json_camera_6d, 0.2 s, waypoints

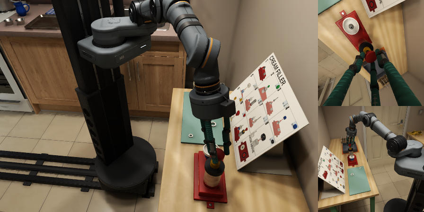R 169 135 680, 22 88 41, 97 -23 -2, 40. Base. Camera 1615, -2 -75 -66
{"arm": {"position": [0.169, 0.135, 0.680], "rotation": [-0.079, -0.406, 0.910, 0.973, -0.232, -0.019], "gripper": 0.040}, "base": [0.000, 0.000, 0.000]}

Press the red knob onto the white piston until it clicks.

{"arm": {"position": [0.169, 0.127, 0.675], "rotation": [-0.082, -0.422, 0.903, 0.975, -0.223, -0.016], "gripper": 0.031}, "base": [0.000, 0.000, 0.000]}
